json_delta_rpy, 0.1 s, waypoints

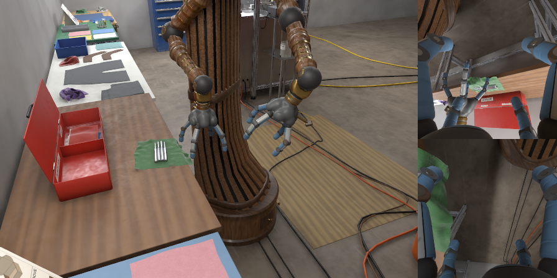R 39 -453 859, -3 -4 -100, 99 11 -4, 195, tips 0 -107 179, 108 0 179, 0 108 179, -108 0 179. L 331 -480 983, -50 -14 -86, 78 -51 -37, 160, tips 0 89 179, 90 0 179, 0 -90 179, -90 0 179. Base. Camera 654 -1505 1599, -42 75 -51, 88 47 -3

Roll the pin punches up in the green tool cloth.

{"right": {"position": {"x": -1.3, "y": 0.1, "z": 0.9}, "rotation": {"roll": 0.0, "pitch": -0.3, "yaw": -0.8}, "thumb": {"thumb_x": 0.0, "thumb_y": 0.1, "thumb_z": 0.2}, "index": {"index_x": -0.1, "index_y": 0.0, "index_z": 0.1}, "middle": {"middle_x": 0.0, "middle_y": -0.1, "middle_z": 0.1}, "ring": {"ring_x": 0.0, "ring_y": 0.1, "ring_z": 0.2}}, "left": {"position": {"x": -0.4, "y": -0.1, "z": 0.2}, "grip": 0.81, "thumb": {"thumb_x": 0.0, "thumb_y": 0.8, "thumb_z": 0.5}, "index": {"index_x": 0.6, "index_y": 0.0, "index_z": -0.6}, "middle": {"middle_x": 0.0, "middle_y": 0.5, "middle_z": -0.3}, "ring": {"ring_x": -0.1, "ring_y": 0.0, "ring_z": -0.6}}, "base": {"forward": -0.1, "left": 0.2, "turn_left": 0.0}}
